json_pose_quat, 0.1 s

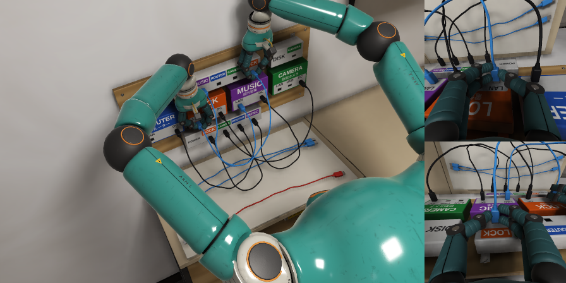R 583 -68 352, 9 6 -99, -5 100 5, 8, tips 0 -13 144, 12 13 146, -12 12 146. L 580 131 241, 11 -14 -98, 19 97 -12, 7, tips 0 13 144, 12 -11 146, -12 -12 147. Base. Camera -197 363 980, 66 -23 -71, -42 -90 -11
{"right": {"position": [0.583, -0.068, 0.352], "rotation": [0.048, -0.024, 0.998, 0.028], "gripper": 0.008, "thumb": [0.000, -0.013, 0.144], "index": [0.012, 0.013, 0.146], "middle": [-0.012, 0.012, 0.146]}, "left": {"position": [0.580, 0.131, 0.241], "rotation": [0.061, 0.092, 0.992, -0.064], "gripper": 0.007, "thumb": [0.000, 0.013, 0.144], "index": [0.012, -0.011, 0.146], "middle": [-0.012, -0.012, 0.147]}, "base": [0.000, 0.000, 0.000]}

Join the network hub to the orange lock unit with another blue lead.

{"right": {"position": [0.596, -0.073, 0.350], "rotation": [0.058, -0.011, 0.998, 0.029], "gripper": 0.000, "thumb": [0.000, 0.010, 0.132], "index": [0.012, -0.008, 0.136], "middle": [-0.012, -0.006, 0.137]}, "left": {"position": [0.595, 0.133, 0.243], "rotation": [0.073, 0.085, 0.992, -0.063], "gripper": 0.000, "thumb": [0.000, -0.009, 0.133], "index": [0.012, 0.007, 0.138], "middle": [-0.012, 0.009, 0.137]}}
